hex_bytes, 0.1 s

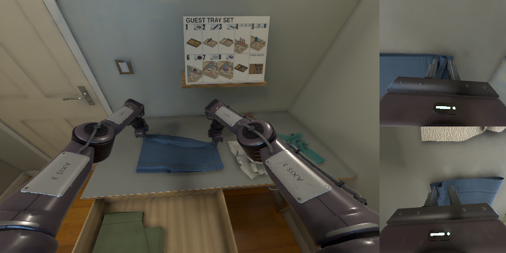R 153 623 502, 0 100 -4, 13 -4 -99, 29. L -298 623 568, -2 98 21, -10 -21 97, 25. Base. Head 0 43. Camera 1456, 0 69 73, 100 0 0

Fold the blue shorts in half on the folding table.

7FE7EF7FA8158077E3B627FC8118047EA7FB800BFF800800800800800
